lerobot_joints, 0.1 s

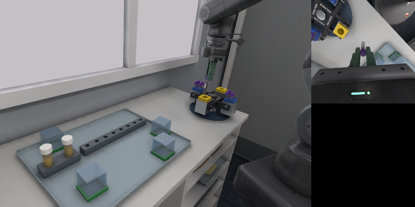R joints -14 21 97 0 62 -55, 468 36 1047, 0 0 -100, -93 36 0, 14. Torso joints 484. Base. Camera -130 561 1264, 81 -41 -42, -41 -91 8
{"j1.pos": -13.9, "j2.pos": 21.2, "j3.pos": 96.6, "j4.pos": 0.3, "j5.pos": 62.1, "j6.pos": -55.2, "grip.pos": 13, "t1.pos": 484.2, "forward.pos": 0.0, "left.pos": 0.0, "turn_left.pos": 0.0}

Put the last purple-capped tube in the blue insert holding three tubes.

{"j1.pos": -6.5, "j2.pos": 21.2, "j3.pos": 95.5, "j4.pos": -0.1, "j5.pos": 63.2, "j6.pos": -62.4, "grip.pos": 8, "t1.pos": 484.2, "forward.pos": 0.0, "left.pos": -0.1, "turn_left.pos": 0.0}
